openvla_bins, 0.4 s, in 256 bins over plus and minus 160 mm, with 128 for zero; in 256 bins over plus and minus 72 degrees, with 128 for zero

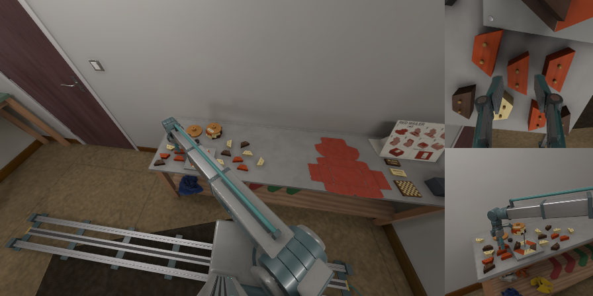R -307 -4 1050, 1 60 80, 5 80 -60, 42. Base. Camera 899, 0 -60 -80

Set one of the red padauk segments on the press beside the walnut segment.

127 128 129 128 128 129 112 128 128 128
